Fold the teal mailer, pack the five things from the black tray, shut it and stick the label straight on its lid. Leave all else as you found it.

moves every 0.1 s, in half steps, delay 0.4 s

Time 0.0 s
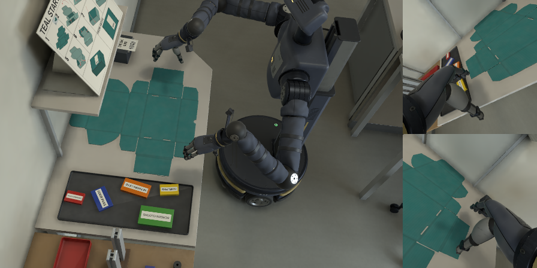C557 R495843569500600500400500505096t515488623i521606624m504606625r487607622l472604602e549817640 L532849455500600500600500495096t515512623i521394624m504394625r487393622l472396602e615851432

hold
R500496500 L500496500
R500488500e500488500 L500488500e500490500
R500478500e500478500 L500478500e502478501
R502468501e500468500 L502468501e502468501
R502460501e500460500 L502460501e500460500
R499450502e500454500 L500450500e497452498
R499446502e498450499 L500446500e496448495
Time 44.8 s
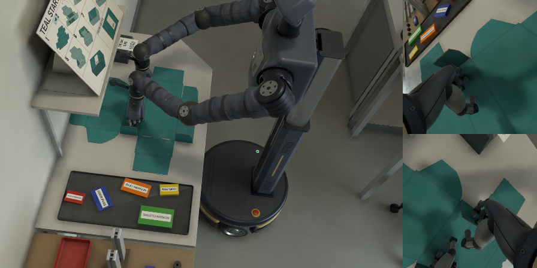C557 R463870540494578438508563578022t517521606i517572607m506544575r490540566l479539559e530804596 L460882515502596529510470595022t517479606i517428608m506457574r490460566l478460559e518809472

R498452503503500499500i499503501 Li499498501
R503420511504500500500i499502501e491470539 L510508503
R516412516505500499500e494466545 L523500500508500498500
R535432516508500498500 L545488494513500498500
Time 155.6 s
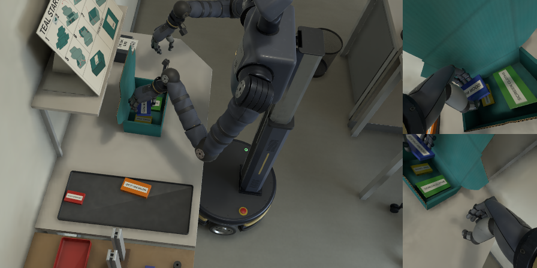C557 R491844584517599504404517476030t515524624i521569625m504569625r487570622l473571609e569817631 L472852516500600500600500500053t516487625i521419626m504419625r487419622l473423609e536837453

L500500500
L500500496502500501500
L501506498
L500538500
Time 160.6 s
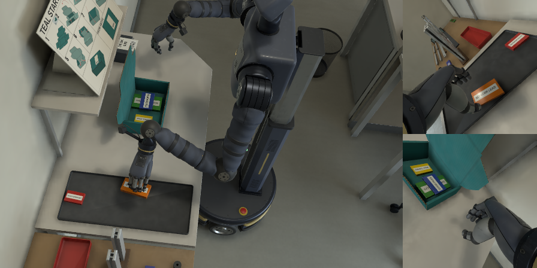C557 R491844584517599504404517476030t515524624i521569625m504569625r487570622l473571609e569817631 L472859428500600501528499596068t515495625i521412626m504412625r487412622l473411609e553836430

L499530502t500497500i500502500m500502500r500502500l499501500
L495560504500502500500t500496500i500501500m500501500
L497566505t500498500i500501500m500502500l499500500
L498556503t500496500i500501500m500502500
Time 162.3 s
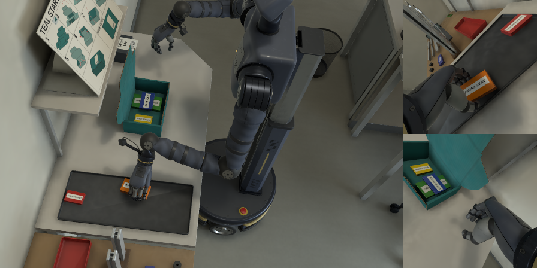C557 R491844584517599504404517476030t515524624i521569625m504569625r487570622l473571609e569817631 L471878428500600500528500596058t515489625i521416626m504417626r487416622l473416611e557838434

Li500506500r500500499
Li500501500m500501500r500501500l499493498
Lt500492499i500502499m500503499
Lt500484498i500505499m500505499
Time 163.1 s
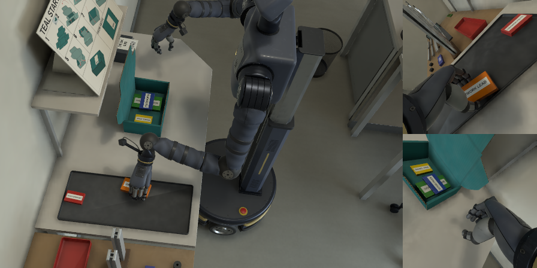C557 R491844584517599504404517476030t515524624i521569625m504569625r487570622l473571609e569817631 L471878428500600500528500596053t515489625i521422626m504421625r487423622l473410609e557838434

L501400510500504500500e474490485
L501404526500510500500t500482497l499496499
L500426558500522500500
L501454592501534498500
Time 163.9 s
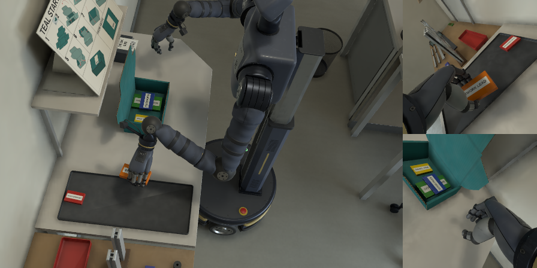C557 R491844584517599504404517476030t515524624i521569625m504569625r487570622l473571609e569817631 L471855435499600500537500593050t516487624i521422626m504422625r487423621l473412610e551837432

L502500618500546500500
L502500618503544499500
L502500618503544499500e477502535
L502500618502544501500e473498538
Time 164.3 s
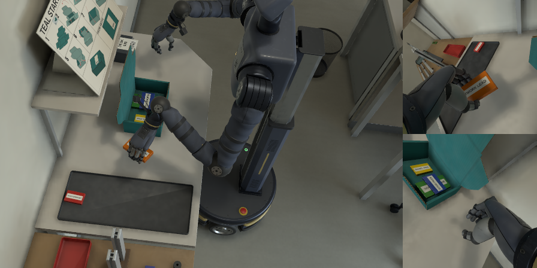C557 R491844584517599504404517476030t515524624i521569625m504569625r487570622l473571609e569817631 L472852460500600500564500576050t516487624i521422626m504422625r487423621l472410609e548838437

L502500618502546501500e473498542
L502500618501546498500e473496545
L502498618501544498500e470494547
L501498619502544501500t499483497i499511498
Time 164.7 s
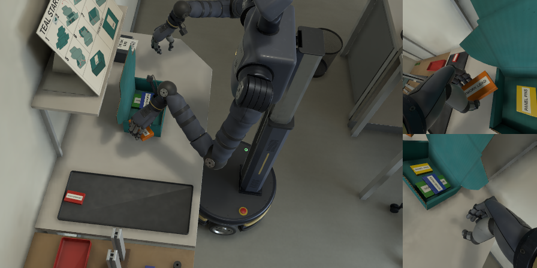C557 R491844584517599504404517476030t515524624i521569625m504569625r487570622l473571609e569817631 L472852486500600500587500550050t516487624i521422626m504422625r487423621l472410609e544838445

L501500619502546501500
L503500609502542501500
L502500567503526499500
hold
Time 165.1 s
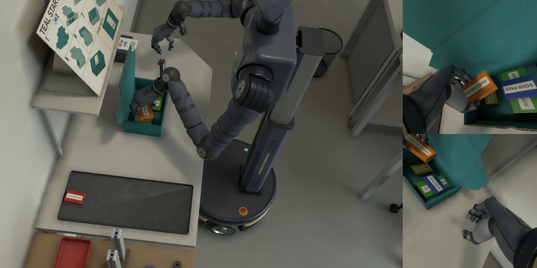C557 R491844584517599504404517476030t515524624i521569625m504569625r487570622l473571609e569817631 L473852512501600499598500518050t516487624i521422626m504422625r487423621l472410609e537838455

L498498499
hold
hold
hold
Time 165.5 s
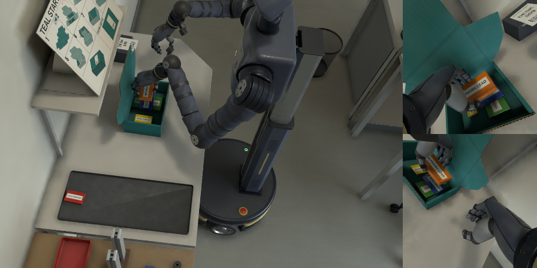C557 R491844585517599504404517476030t515524624i521569625m504569625r487570622l473571609e569817631 L473852534500600499599500489050t515487624i521423625m504423625r487423621l472410609e532835465

L500532500
L498564499
L499572497e516508484
L498564499e511504486
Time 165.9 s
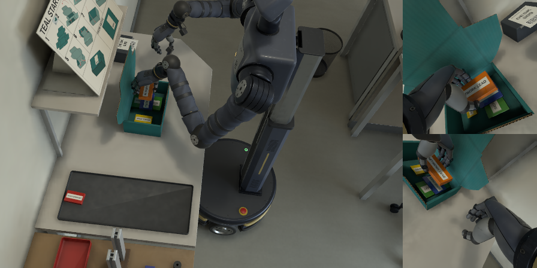C557 R491844584517599504404517476030t515524624i521569625m504569625r487570622l473571609e569817631 L473852534500600500599500489050t515487624i521423625m504423625r487423621l472410609e532835465

L500550500
L502534501
L500516500
hold
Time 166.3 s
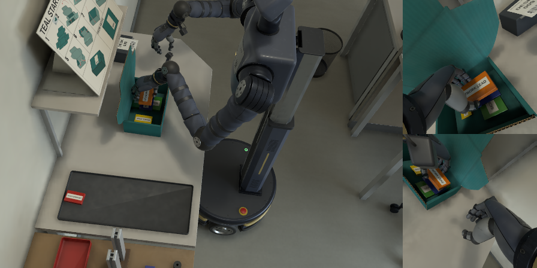C557 R491844584517599504404517476030t515524624i521569625m504569625r487570622l473571609e569817631 L473863534501600500599499489050t515487624i521423625m504423625r487423621l472410609e535837463

hold
hold
Lt500491499i500505499m500502499r500501500
Lt501500500i500501500m500501500r500501500
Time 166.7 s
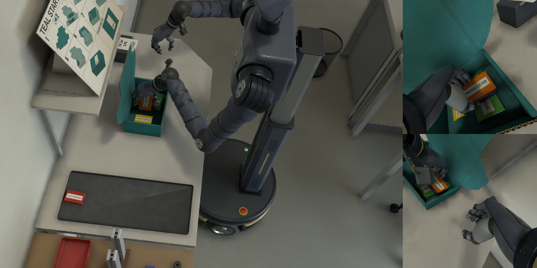C557 R491844585517599504404517476030t515524624i521569625m504569625r487570622l473571609e569817631 L473871534501600500599500489050t515487624i521423625m504423625r487423621l472410609e537837461

Lt500501500i500498500m500498500r500498500l500499499
Lt500502500i500497500m500497500r500497500l500497499
Lt499503500i500496500m500496500r500495500l500496498
Lt500505500i500493500m500494500r500492500l500494498
Lt500503500i500495500m500495500l500497499
Lt500501500m500496500l500499500
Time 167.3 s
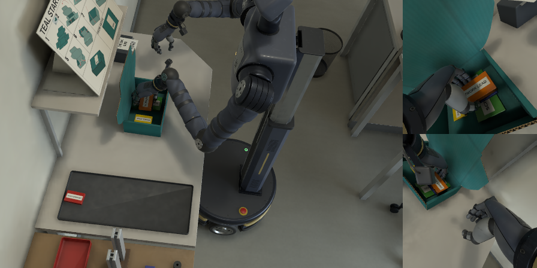C557 R491844584517599504404517476030t515524624i521569625m504569625r487570622l473571609e569817631 L473871534500600501599500489053t515490624i521421625m504421625r487422621l472411609e537837461

Lt500499500l500502501
Ll500504501
L500498500
Ll500503501
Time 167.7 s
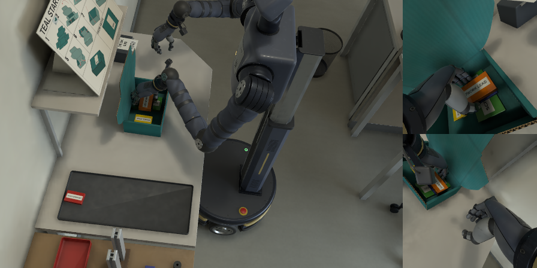C557 R491844584517599504404517476030t515524624i521569625m504569625r487570622l473571609e569817631 L473871534500600501599500489063t515493624i521415625m504415625r487414621l472406608e537837461

L501476498
L501440494
L499420478500496500500
L497420454500488500500
L496442425502478501500e498500464
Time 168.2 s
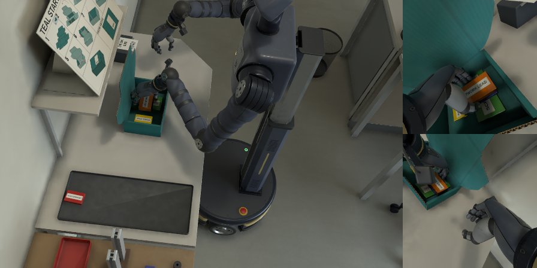C557 R491844584517599504404517476030t515524624i521569625m504569625r487570622l473571609e569817631 L473870533501600500599500489063t515492624i521415625m504414625r487414621l472411609e537837461

L495474399502468504500
L493496382505460503500
L495500379505456503500
L494500380504456505500
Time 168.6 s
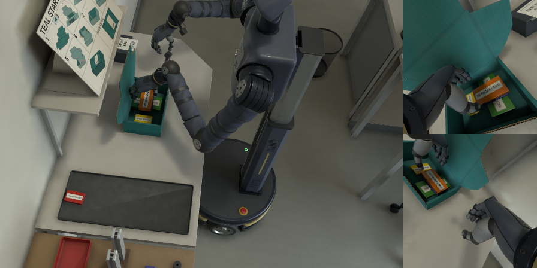C557 R491844585517599504404517476030t515524624i521569625m504569625r487570622l473571609e569817631 L472854527500600501600500495063t515492624i521415625m504414625r487414621l473412610e535837461

L493502382504458505500e534500446
L493502382505458503500e531498448
L491500383505456503500e528496456
L482500385502456504500
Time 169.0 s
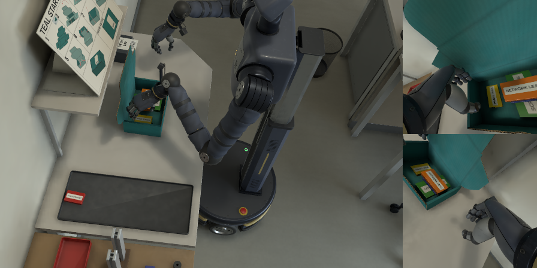C557 R491844584517599504404517476030t515524624i521569625m504569625r487570622l473571609e569817631 L471852501496600505597503525063t515492624i521415625m504414625r487414621l473412610e541838449

L470502387502458504500
L454502394502462504500
L439500403502464504500e472490488
L424500413503466502500e454486496
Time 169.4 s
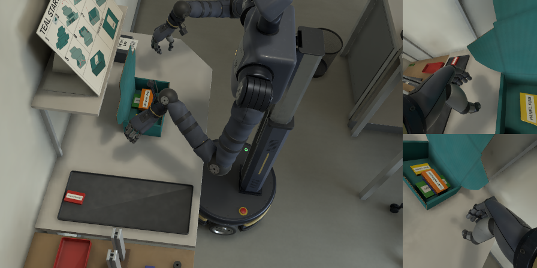C557 R491843584517599504404517476030t515524624i521569625m504569625r487570622l473571609e569817631 L469852476491599507583503555063t515492624i521415625m504414625r487414621l473412610e548838438

L414500421503468502500e441482505
L411498426502470504500e435480508
L409498430502472504500e431474510
L407498429502472504500e426468512
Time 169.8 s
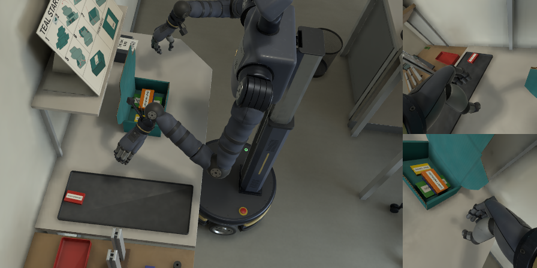C557 R491844584517599504404517476030t515524624i521569625m504569625r487570622l473571609e569817631 L457852453487599507564503577063t515492624i521415625m504414625r487414621l473412610e547836433

L407498429502472504500e423460512
L409502430502472504500
L408502432502472504500
L423518442501476503500
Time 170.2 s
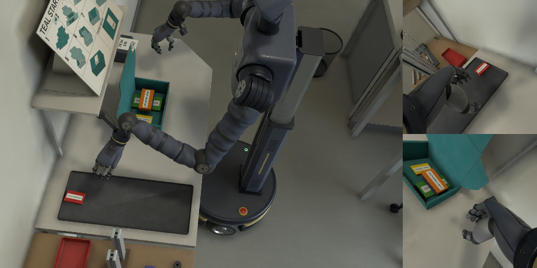C557 R491844584517599504404517476030t515524624i521569625m504569625r487570622l473571609e569817631 L437852436484598506545501589063t515492624i521415625m504414625r487414621l473412610e533832435

L443542459500484504500
L467546478500490504500
L486524492499496502500
hold
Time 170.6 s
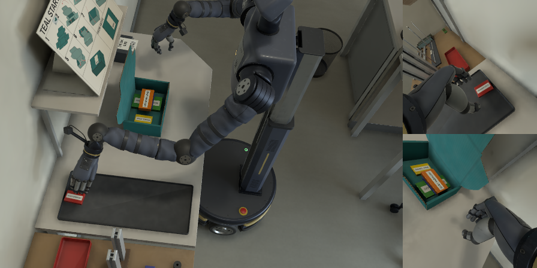C557 R491844584517599504404517476030t515524624i521569625m504569625r487570622l473571609e569817631 L417853421481598505525499597063t515492624i521415625m504414625r487414621l473412610e515821438

hold
L502500501
hold
L496516502t500497500i500501500r500504500l500504500
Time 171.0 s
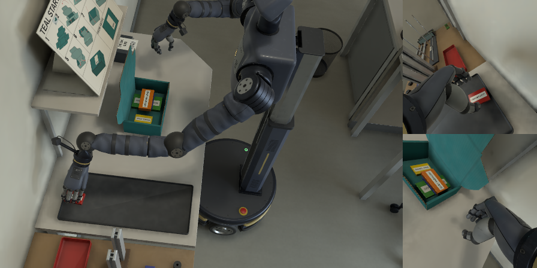C557 R491844584517599504404517476030t515524624i521569625m504569625r487570622l473571609e569817631 L411860416480598504518499598063t515492624i521415625m504414625r487414621l473412610e507814441

L487542506t500492500i500504500m500502500
L483560509t500497500i500501500m500501500
L486560508t500492500i500504500m500503500
L495554504t500501500i500501500m500503500
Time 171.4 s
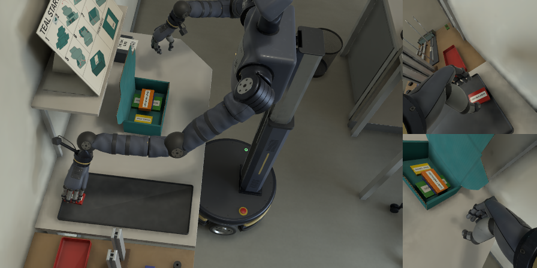C557 R491844584517599504404517476030t515524624i521569625m504569625r487570622l473571609e569817631 L411861416479598504518500598063t515492624i521415625m504414625r487414621l473412610e507814441

L499548502t500496500i500503500m500501500
L500534500t500503500i501500500m500501500
L500514500m500501500
Li500499500
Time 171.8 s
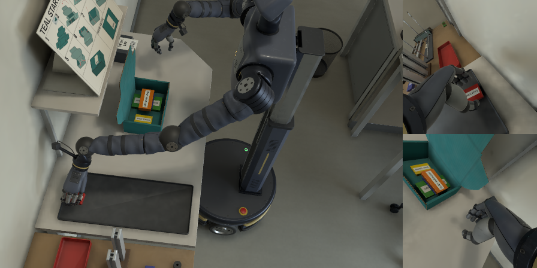C557 R491844584517599504404517476030t515524624i521569625m504569625r487570622l473571609e569817631 L408873418480598504519500598054t515485624i521418625m504416625r487417621l473416610e503810445

hold
L500502500
hold
hold
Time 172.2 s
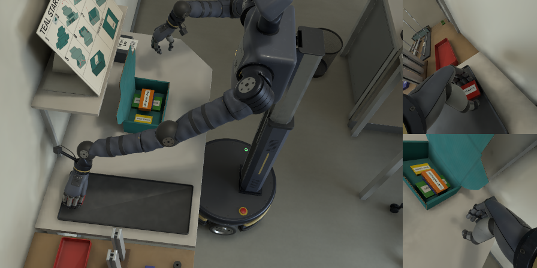C557 R491844584517599504404517476030t515524624i521569625m504569625r487570622l473571609e569817631 L408879418479598504518500598054t515487624i521418625m504418625r487417621l473416610e500806447

Lt500495500i500505500m500505500r500505500l500503500
hold
Lt500495500i500505500r500505500l500503500
Lt500496500i500505500m500504500r500505500l500503500
Lt500496500i500505500m500504500r500505500l500503500
Lt500501500i500505500m500504500r500505500l500503500
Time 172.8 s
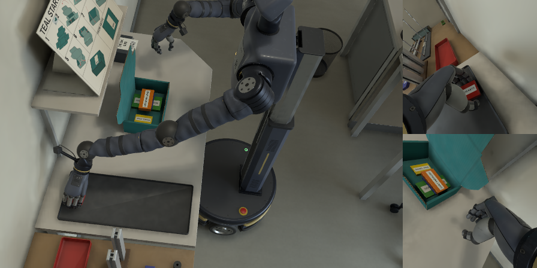C557 R491844584517599504404517476030t515524624i521569625m504569625r487570622l473571609e569817631 L408879418479598504518500598051t515486624i521421625m504420625r487420621l473418610e499806447

Li500499500m500504501r500499500l500503500
Li500499500m500504501r500499500l500503500
Lm500504500l500503500
Lt500493499i500505499m500501499r500501500l500506500
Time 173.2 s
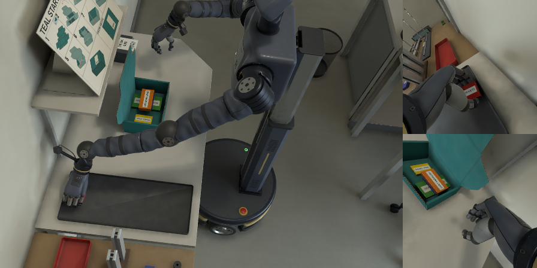C557 R491844584517599504404517476030t515524624i521569625m504569625r487570622l473571609e569817631 L408879418479598504518500598043t515483624i521425626m504424625r487425621l472422610e499806447

Lt500486498i500509499m500502499
Lt501481497i500511498m500503499r500502500
L500480500i500509498m500504499l500501500
L500442500t501482497i500510498m500505499r500502500
L503412499m500506499
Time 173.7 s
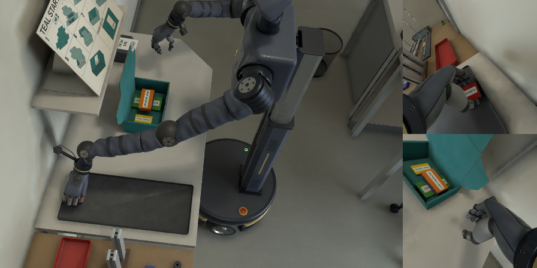C557 R491844584517599504404517476030t515524624i521569625m504569625r487570622l473571609e569817631 L408879418479598504518500598043t515484624i521426625m504427625r487424621l472426610e499806447

L513398505500504500500t500483497r500502500
L526406518500510500500
L551434535500518500500e556548473
L573462550500524500500e574558469
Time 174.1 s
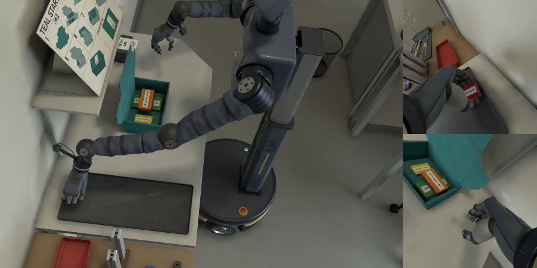C557 R491844584517598504404517476030t515524624i521569625m504569625r487570622l473571609e569817631 L408873418479598504518500598040t516482624i521427625m504426625r487426621l472429610e502810446

L589484562501530498500
L599496568501534498500
L602500572500536500500
L602500572500536500500
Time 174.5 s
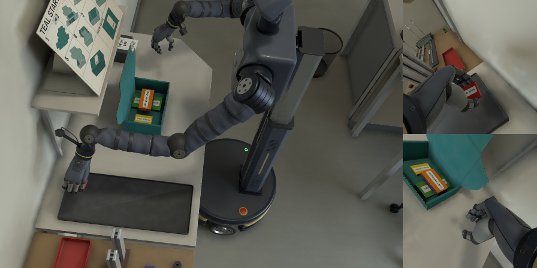C557 R491844585517598504404517476030t515524624i521569625m504569625r487570622l473571609e569817631 L414854422479598505526500597040t516482624i521427625m504427625r487426622l472429610e511818440

L602502572501536498500
L601502574501536498500e582520476
L595502579501538498500
L585502588501542498500
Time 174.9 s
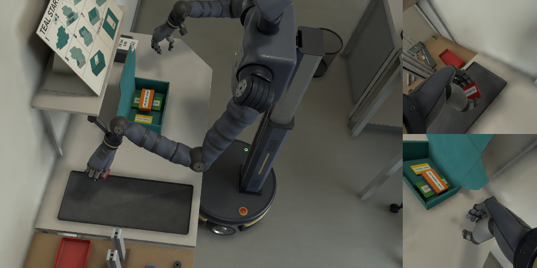C557 R491844584517598504404517476030t515524624i521569625m504569625r487570622l473571609e569817631 L435852437481598510548501588040t516482624i521427625m504427625r487426622l472429610e531831436

L568500601501546498500
L549500613500548500500e515504502
L531502621500550500500
L516502621501552498500
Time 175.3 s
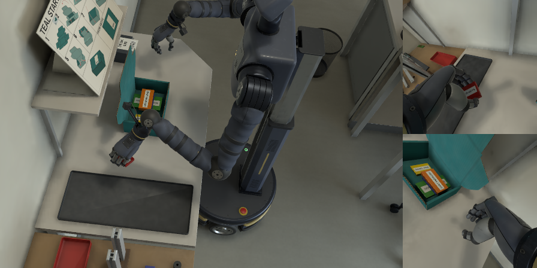C557 R491844584517598504404517476030t515524624i521569625m504569625r487570622l473571609e569817631 L457852453484598515570500571040t516482624i521427625m504427625r487426622l472429610e549836431

L507500625501554498500
L504500626500552500500
L502500627500552500500
L501500619501550498500e447494538
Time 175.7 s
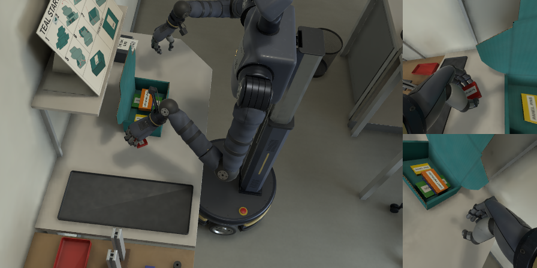C557 R491844584517599504404517476030t515524624i521569625m504569625r487570622l473571609e569817631 L469852477491598519591501542040t516482624i521427625m504427625r487426622l472429610e554837432

L501498577503532499500
L500498528502512501500i499510498r501503499
Lt500485497i499509498m500505498r501502499
Lt500488498i499507499m500504499
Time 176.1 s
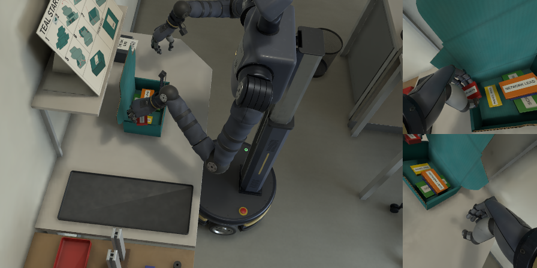C557 R491844584517599504404517476030t515524624i521569625m504569625r487570622l473571609e569817631 L471852505499598520600500504040t516482624i521427625m504427625r487426622l472429610e545838441

Lr500501500
Ll500501500
L500518500
L500552500
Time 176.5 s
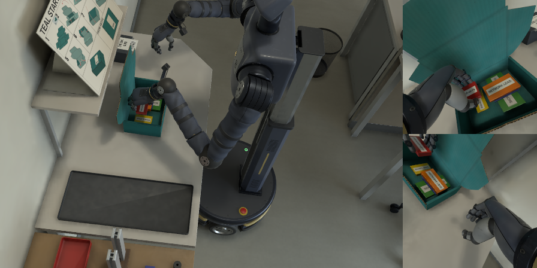C557 R491844584517599504404517476030t515524624i521569625m504569625r487570622l473571609e569817631 L471852515502598520599500489040t516482624i521427625m504427625r488427621l472429610e541837444

L500578500
L498584499t500487498i500508499l500501500
L500574500t500485497i500509498m500505498
L500554500t500483497i500510498
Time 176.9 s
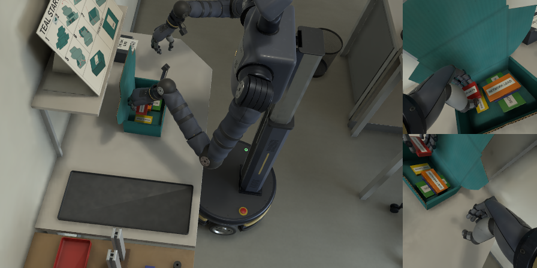C557 R491844585517599504404517476030t515524624i521569625m504569625r487570622l473571609e569817631 L471854515502598521599500489041t516483624i520427625m504427625r488427621l472429610e541837444

L500532500t500482497l500501499
L500514500t500485498i500508499
Lt499488498i500507499m500504499
hold
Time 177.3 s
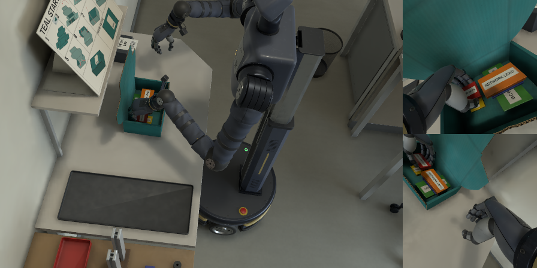C557 R491844584517599504404517476030t515524624i521569625m504569625r487570622l473571609e569817631 L471871515503598521599500489040t516482624i521427626m504427625r488427621l472430610e547839443

hold
Lt500493499i500504499m500502499r500501500
Lt500499500i500501500m500501500r500501500
Lt500501500i500498500m500499500r500499500l500498500
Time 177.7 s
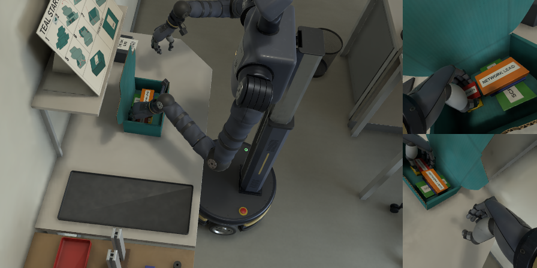C557 R491844584517599504404517476030t515524624i521569625m504569625r487570622l473571609e569817631 L471875515502598521599500489040t515483624i521427626m504427625r488427621l472431609e548839443

L500498500t500502500i500497500m500497500r500497500l500497500
Lt500503500i500496500m500496500r500495500l500495500
Lt500505500i500493500m500494500r500493500l500491500
Lt500503500i500495500r500495500l500490500
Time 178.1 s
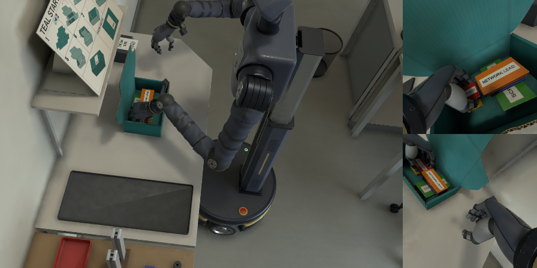C557 R491844584517599504404517476030t515524624i521569625m504569625r487570622l473571609e569817631 L471875515502598521599500489042t515484624i521427625m504427625r488427622l472431609e548839443

Lt500501500l500492500
Lt500499500
hold
hold
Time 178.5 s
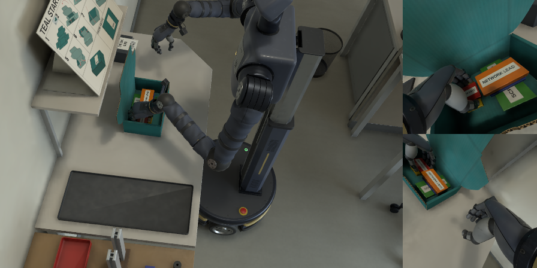C557 R491844584517599504404517476030t515524624i521569625m504569625r487570622l473571609e569817631 L471875515502598521599500489050t515487625i521422626m504422625r487422622l473425609e548839443

L501498498
L501484498
L500456500
L500430500e476494497
L500420500
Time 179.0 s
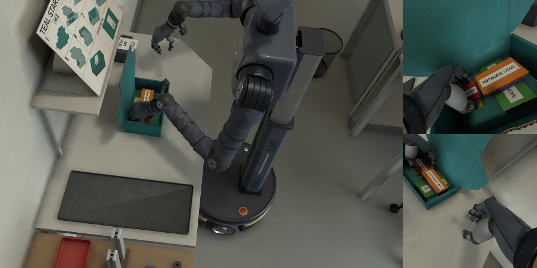C557 R491844584517599504404517476030t515524624i521569625m504569625r487570622l473571609e569817631 L471875515502598521599500489053t515488625i521419626m504420625r487419622l473417609e548839443

L500434500
L499466502
hold
L500500500
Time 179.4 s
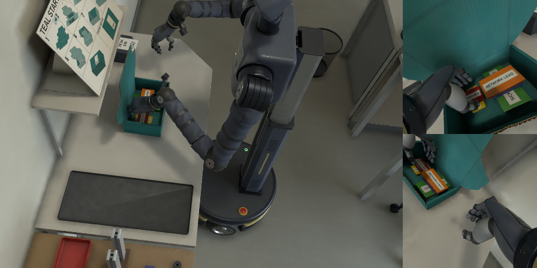C557 R491844584517599504404517476030t515524624i521569625m504569625r487570622l473571609e569817631 L471864515502598521599500489053t515487625i521419626m504420625r487419622l473417609e546838442

hold
R497498493492504502500 L502492480503502499500t500492500i500507500m500507500r500508500l500507500
R489492479471512506500 L506474439511508497500t500498500i500501500m500501500r500506500l500506500
R483486469455520508500 L510460408518512497500t500492499i500504499m500502500r500506500l500506500
R479484464453524509500 L512454398518514497500t500496500i500506500m500505500r500504500l500506500
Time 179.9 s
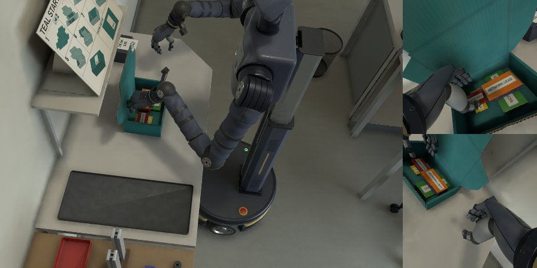C557 R491844584517599504404517476030t515524624i521569625m504569625r487570622l473571609e569817631 L471857515502598521599500489053t515487625i521419626m504420625r487419622l473417609e542838443

R465480472454524510500 L509454398519514495500t500496500i500505500m500505500r500505500
R441474486460522509500 L500454402519512495500t500497500i500504500m500505500
R425468502468520507500 L483452415518508497500t500499500i500501500m500501500
R418466512476518505500 L458450433520502498500t500494499i500504500m500501500
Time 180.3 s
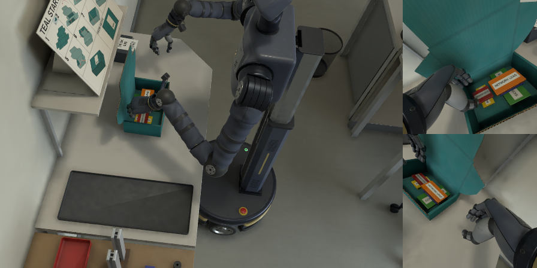C557 R488842580512598484402509482030t515524624i521569625m504569625r487570622l473571609e572820629 L472852504505596527599500484046t515483624i521423625m504422625r487425622l473423609e546835431

R417466518485516502500e437504477 L437454453517496499500t500499500i500502500m500502500
R418466521489514503500 L422458475514492499500t500496500i500502500
R433472519492510502500 L416462489512490500500t501491498i500505499m500504499
R469486509 L416466497512488500500t500499500i500501500m500501500
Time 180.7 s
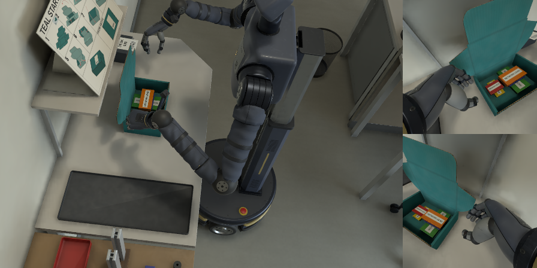C557 R476836575501589454400500497030t515524624i521569625m504569625r487570622l473571609e570825623 L472841483510591540597500476035t515478624i521428625m504428625r488430622l473428609e550825411

R493496503 L434472498509490501500t500502500i500499500
L468484499504494500500t499505501
hold
hold
